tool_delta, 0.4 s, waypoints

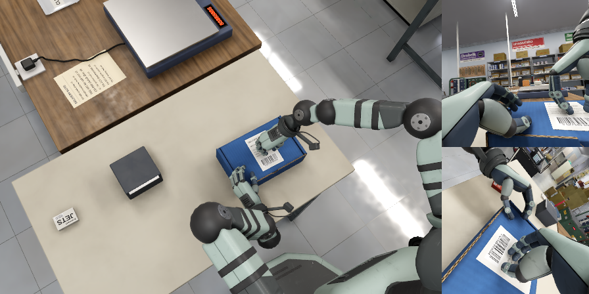R 181 1123 444, 8 100 5, -94 9 -33, 14, tips 13 26 104, 17 54 106, 3 53 106, -10 54 102. L 108 1122 371, 9 47 88, 76 54 -36, 22, tips 16 -23 104, 18 -58 105, 4 -58 105, -11 -58 102. Base. Camera 1210, 2 93 37, 100 -3 0

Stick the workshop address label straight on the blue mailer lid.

R532493506501501500502t500500500i502502501m500501500r500500500 L499501501499500501506t492506500i500500500m500500500r500500500 B500500500
